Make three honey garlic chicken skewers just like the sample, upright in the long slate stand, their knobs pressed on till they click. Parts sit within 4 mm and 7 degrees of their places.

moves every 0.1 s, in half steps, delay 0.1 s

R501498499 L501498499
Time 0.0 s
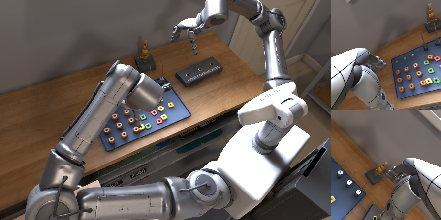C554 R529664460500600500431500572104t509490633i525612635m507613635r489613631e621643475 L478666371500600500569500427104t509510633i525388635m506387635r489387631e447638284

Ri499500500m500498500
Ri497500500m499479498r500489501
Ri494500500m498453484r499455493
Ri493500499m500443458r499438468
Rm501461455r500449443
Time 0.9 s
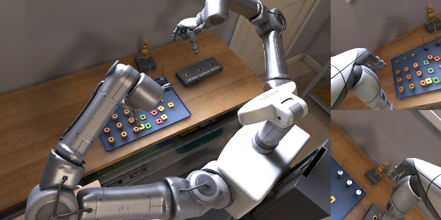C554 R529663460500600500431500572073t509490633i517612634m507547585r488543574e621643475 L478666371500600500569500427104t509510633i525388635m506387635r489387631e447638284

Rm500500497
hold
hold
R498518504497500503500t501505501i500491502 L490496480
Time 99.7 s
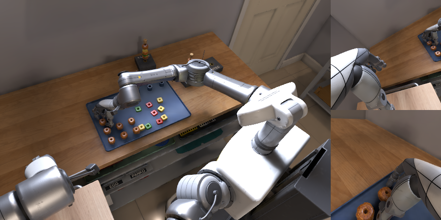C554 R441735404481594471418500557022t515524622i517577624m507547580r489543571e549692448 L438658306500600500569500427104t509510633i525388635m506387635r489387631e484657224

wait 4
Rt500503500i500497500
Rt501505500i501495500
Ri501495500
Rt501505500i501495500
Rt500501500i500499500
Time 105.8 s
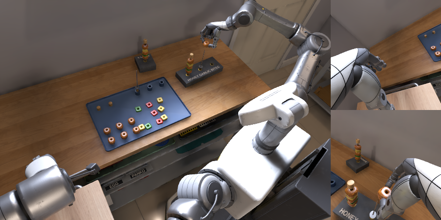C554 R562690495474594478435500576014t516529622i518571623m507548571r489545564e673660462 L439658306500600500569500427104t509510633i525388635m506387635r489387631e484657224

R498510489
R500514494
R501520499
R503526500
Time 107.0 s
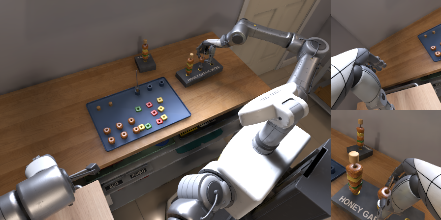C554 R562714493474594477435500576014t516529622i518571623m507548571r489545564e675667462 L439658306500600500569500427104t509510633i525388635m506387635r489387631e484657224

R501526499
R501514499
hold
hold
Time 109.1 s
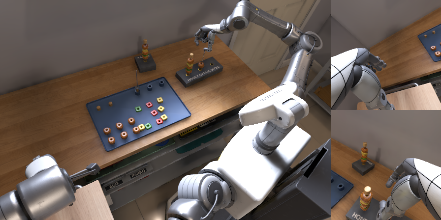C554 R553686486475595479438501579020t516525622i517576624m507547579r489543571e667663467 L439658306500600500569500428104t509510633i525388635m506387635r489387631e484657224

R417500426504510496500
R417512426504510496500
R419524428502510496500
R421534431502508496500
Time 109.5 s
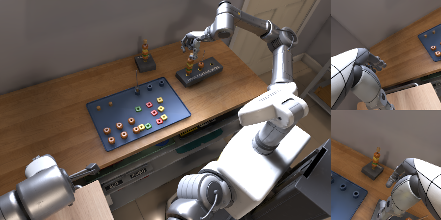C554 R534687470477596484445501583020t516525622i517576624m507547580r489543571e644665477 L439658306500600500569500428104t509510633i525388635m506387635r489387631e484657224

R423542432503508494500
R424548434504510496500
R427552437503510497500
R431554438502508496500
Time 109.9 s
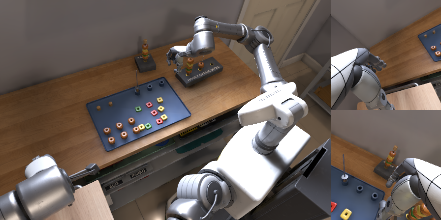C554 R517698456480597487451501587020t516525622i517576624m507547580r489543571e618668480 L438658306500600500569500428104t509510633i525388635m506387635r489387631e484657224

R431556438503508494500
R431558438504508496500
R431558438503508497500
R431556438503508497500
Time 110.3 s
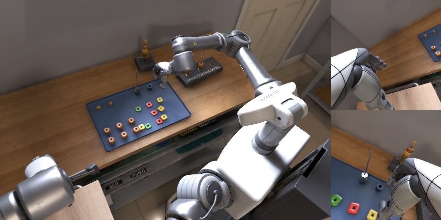C554 R502710443483598491457501590020t516525622i517576624m507547580r489543571e594672477 L438658306500600500569500428104t509510633i525388635m506387635r489387631e484657224

R432554440503510497500e397504458
R438550446503508497500e410500457
R451540455501506499500e430510461
R464532466501504499500e445512466
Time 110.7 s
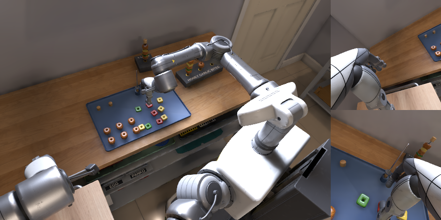C554 R487722430485599493462500593020t516525622i517576624m507547580r489543571e572675468 L438658306500600500569500427104t509510633i525388635m506387635r489387631e484657224

R478520479500504500500e467504481
R489510488500502500500e481494488 Le499500501
hold
hold
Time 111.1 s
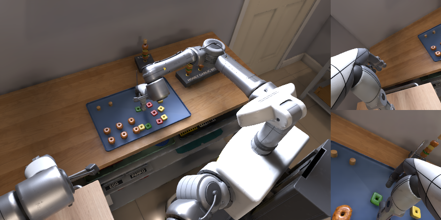C554 R482726426486599494465500594020t516525622i517576624m507547580r489543571e563675463 L438658306500600500569500427104t509510633i525388635m506387635r489387631e484657224

R503500500
hold
R501502501
R499518501
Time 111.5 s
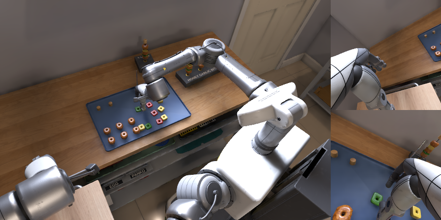C554 R482726426486599494464500593020t516525622i517576624m507547580r489543571e564675463 L438658306500600500569500428104t509510633i525388635m506387635r489387631e484657224

R496536501
R494544500501498501500
R497544500
R499532499
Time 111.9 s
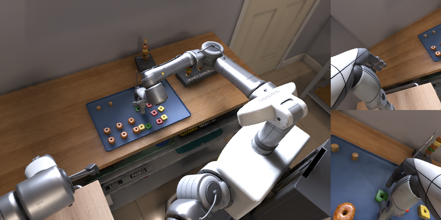C554 R481734426486599495464500593020t516525622i517576624m507547580r489543571e563679463 L438658306500600500569500428104t509510633i525388635m506387635r489387631e484657224

R501518499
hold
Ri500501500
hold
hold
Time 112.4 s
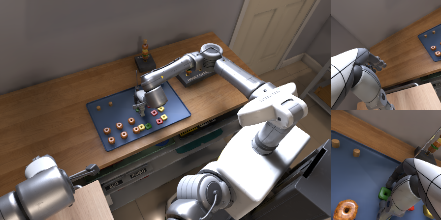C554 R481737426485599495464500593020t516525622i517576623m507547580r489543571e563681462 L439658306500600500569500427104t509510633i525388635m506387635r489387631e484657224

R501502501t500501501i500499501
Rt501504501i501496501
hold
Rt501505500i501495500
Rt501505500i500495500
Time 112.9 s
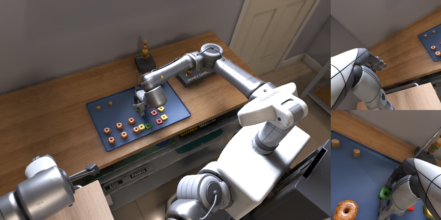C554 R481737426485599495464500593015t516528622i518572624m507547580r489543571e563681462 L439658306500600500569500427104t509510633i525388635m506387635r489387631e484657224

Rt500501500i499500500
Rt500503499i500498499m500500499r500500499
Rt500503499i500497499m500500497r500500497
Rm500500496
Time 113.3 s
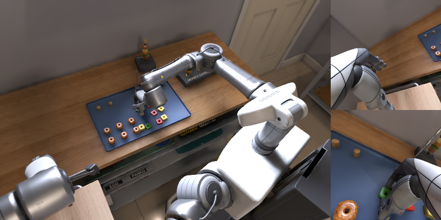C554 R481737426485599495464500593013t516530622i518571623m507547579r489543571e563681462 L438658306500600500569500428104t509510633i525388635m506387635r489387631e484657224

R504500499t500503500r500500497
R504494499t500503500m500500497r500500497
R503476500
R504454502t500503499m500501497r500501498
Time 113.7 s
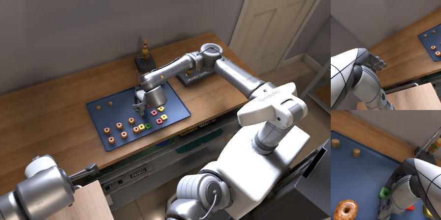C554 R481736426485599495464500593012t516530622i518571623m507547574r489543566e563680462 L438658306500600500569500427104t509510633i525388635m506387635r489387631e484657224

R517438509499498501500
R530432521e531466523
R545432538500496500500e549470531
R558436550500492500500
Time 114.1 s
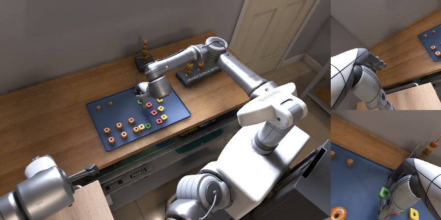C554 R485724429485599494463500593013t516530622i518571623m507548573r489544565e566674465 L438658306500600500569500427104t509510633i525388635m506387635r489387631e484657224

R571440557499492499500
R576442561499492499500
R575442562500492500500
R575444562501492499500
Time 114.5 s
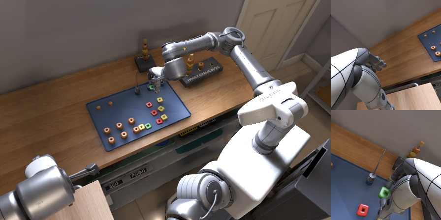C554 R499711442485599493457500590013t516530622i518571623m507548572r489544565e585667474 L439658306500600500569500427104t509510633i525388635m506387635r489387631e484657224

R575444562499492499500
R576444561499492499500
R578446562500492500500
R577450565500490500500t499503500i501496499r500501499
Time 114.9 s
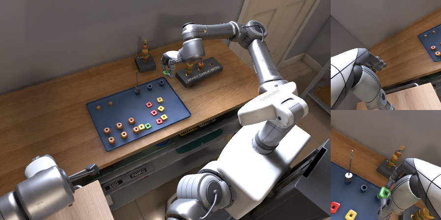C554 R515699455486599492451500587013t516530622i518571623m507548572r489544565e608660479 L439658306500600500569500427104t509510633i525388635m506387635r489387631e484657224

R580456568500490500500t499503500
R582462567500492500500t499503500
R583470568500492500500t499504499
R584476569500490500500t499504499
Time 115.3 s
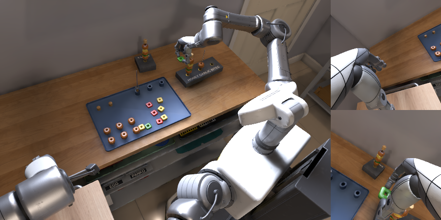C554 R532690470486599491445500584013t516530623i518570623m507548572r489545564e633656478 L439658306500600500569500427104t509510633i525388635m506387635r489387631e484657224

R586486571500490500500t499504499
R586494571500492500500t499504499
R583502568500492500500t499504499
R578508562500492500500t499504499
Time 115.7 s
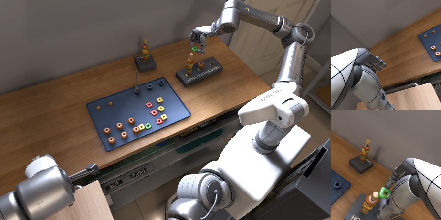C554 R550688486487599491440500580013t516530623i518570623m507548572r489545564e655655471 L439658306500600500569500427104t509510633i525388635m506387635r489387631e484657224

R564510553500494500500t499504499
R549510539500494500500t499504499
R530510524t499504499
R516506512t499504499
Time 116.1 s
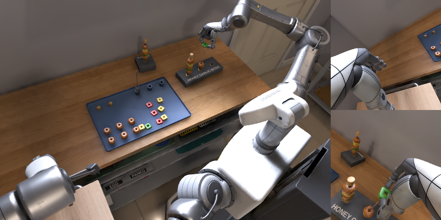C554 R562690496487599490436500577013t516530623i518570623m507548572r489545564e668654464 L439658306500600500569500427104t509510633i525388635m506387635r489387631e484657224

Rt499504499
Rt499504499
Rt499504499i500497499
Rt499504499
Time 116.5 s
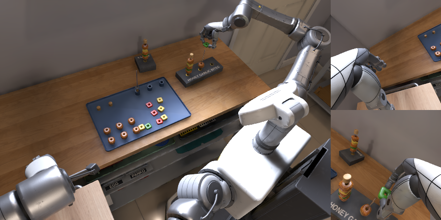C554 R563691497487599490436500577013t516530623i518570623m507548572r489545564e670653463 L439658306500600500569500427104t509510633i525388635m506387635r489387631e484657224

R502500496t499504499
R497506484t499504499
R493512474501500499500t499504499
R493514480t499504498
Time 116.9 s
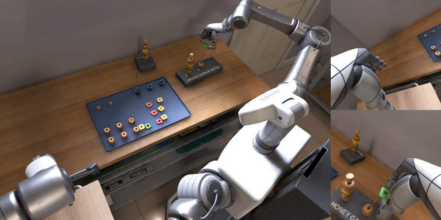C554 R562692495488599490436500577013t516530623i518570623m507548572r489545564e670653463 L439658306500600500569500427104t509510633i525388635m506387635r489387631e484657224

R498514491t499504498
R501520499t499504499
R503528500499500501500t499503499
R503534500495500507500t499503499
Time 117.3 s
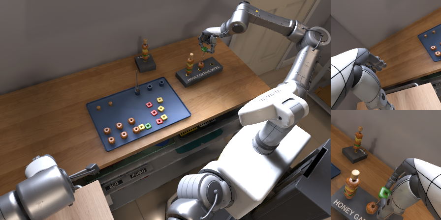C554 R562697493488599490436500577013t516530622i518571623m507548572r489545564e670654463 L439658306500600500569500427104t509510633i525388635m506387635r489387631e484657224

R503542500489500512500t499503499
R506554500486500518500t499503499
R506564503485500519500t499503499
R504564502489500512500t499504499
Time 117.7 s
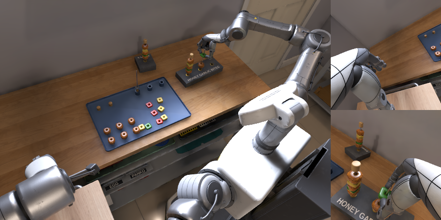C554 R562707493479596482436500576013t516530622i518571623m507548572r489545564e673656462 L439658306500600500569500427104t509510633i525388635m506387635r489387631e484657224

R503556500497500506500t499504499
R501538499t499503499
R501520499t499503500
R501508499t499503500
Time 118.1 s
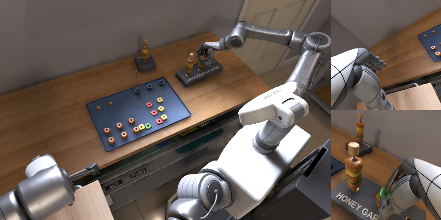C554 R562717494475595479435500576013t516530622i518571623m507548572r489545564e674659462 L439658306500600500569500428104t509510633i525388635m506387635r489387631e484657224

Rt499504499
Rt499504499
Rt499504499
Rt499503499
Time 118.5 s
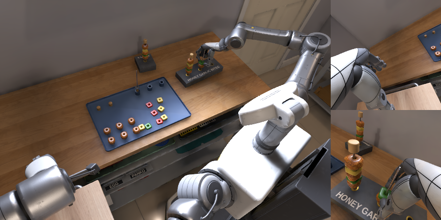C554 R562718494475595480436500576013t516530622i518571623m507548572r489545564e674660462 L439658306500600500569500427104t509510633i525388635m506387635r489387631e484657224

Rt498501502i500502504
Rt495489510i498516511m500499502r500499501
Rt493472512i497531511m500499505r500499504
Rt493466507i499534505m500500506r500499505
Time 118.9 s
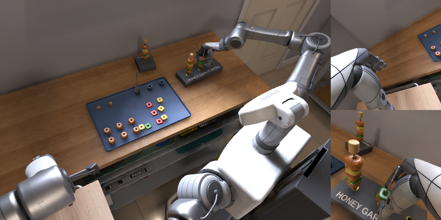C554 R562718494475595480436500576025t514523630i516583633m507547574r489545565e674660462 L439658306500600500569500427104t509510633i525388635m506387635r489387631e484657224

Rt496473500i501520500m500500505r500499506
Ri501508498
Ri500503499
hold
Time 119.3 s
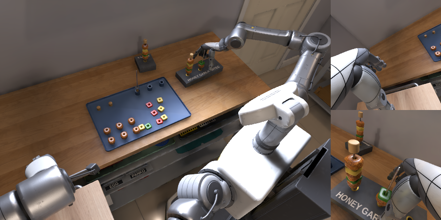C554 R562718494475595480436500576071t509491633i516610635m507547580r489543571e674660462 L439658306500600500569500427104t509510633i525388635m506387635r489387631e484657224

Rt500499500
hold
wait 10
R501476499t501506501i501493501
R501448499t501509501i500489501
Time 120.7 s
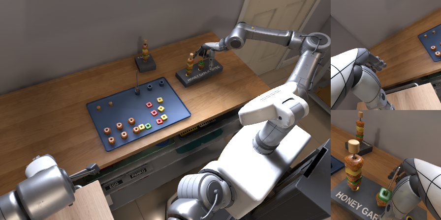C554 R562718494475595480436500576073t509490633i516612634m507547580r489543572e674660462 L439658306500600500569500427104t509510633i525388635m506387635r489387631e484657224

R501420499t502511501i500488501
R499402496t502510500i500490500
R484396488500498500500t501510500i500490500
R464404476499494501500t502509500i500490500
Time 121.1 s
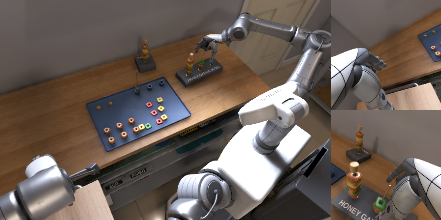C554 R562702493475595480436499577053t511503634i516597636m507547580r489543572e674656461 L439658306500600500569500427104t509510633i525388635m506387635r489387631e484657224

R441428459499492501500t502510500i500490500e447504534
R422452446500490500500t502510500i500489500
R411470437500488500500t501509500i500490500
R411482432500488500500t501508500i500495500
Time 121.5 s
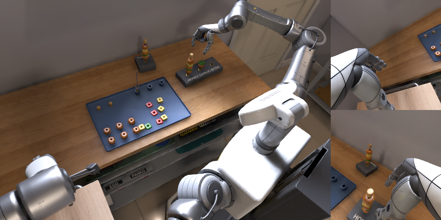C554 R550687485476595478432500573034t513515634i516584635m507547580r489543572e664656467 L439658306500600500569500428104t509510633i525388635m506387635r489387631e484657224

R414492429500488500500t499498500
R416500425499488501500t500501499i501494499m500500498r500500498
R421508421499488501500t500500499i500498500m500500501r500500499
R423514421500488500500t501505500m500500501
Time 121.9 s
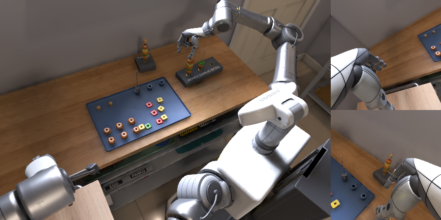C554 R531685470479594475425500566027t513519634i517577635m507547579r489543571e644660476 L439658306500600500569500427104t509510633i525388635m506387635r489387631e484657224

R428522420501488501500r500500501e413510517
R429528418500488503500i500497499m500500499r500501500e413508511
R433534417499488501500t500500501i500501500m500501500r500500501
R436538417499490501500t500501500i500501500
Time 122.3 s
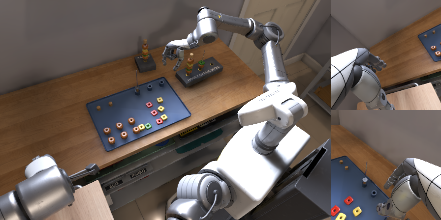C554 R514690452481594474420500559021t514524634i516576635m507547580r489544571e625662479 L438658306500600500569500428104t509510633i525388635m506387635r489387631e484657224

R439542418499490501500 L503498500
R441544416499488501500
R442544418500488503500
R442544418501490501500
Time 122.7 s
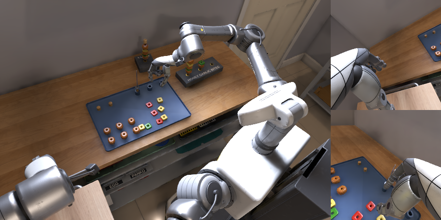C554 R500699434483594471415501552021t514525634i517577635m507547580r489543572e605666479 L438658306500600500569500428104t509510633i525388635m506387635r489387631e484657224

R442542418500490500500
R441542416499490501500
R442544418500490503500
R442544418500488503500
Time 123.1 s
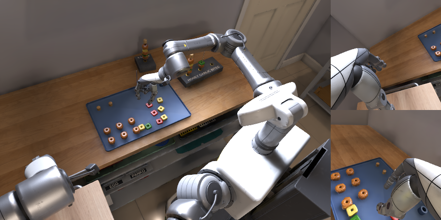C554 R487709416486594470411501546021t514525634i517577635m507547580r489543572e585671474 L438658306500600500569500428104t509510633i525388635m506387635r489387631e484657224

R443542422499490501500
R446538425499490501500
R455532438500492503500
R467524454501494501500
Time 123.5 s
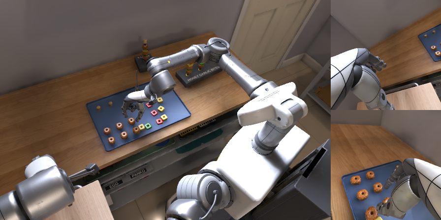C554 R473719396488594468407501537021t514525634i517577635m507547580r489543572e564678464 L438658306500600500569500428104t509510633i525388635m506387635r489387631e484657224

R483514472
R491506487499498501500
R497502494
hold
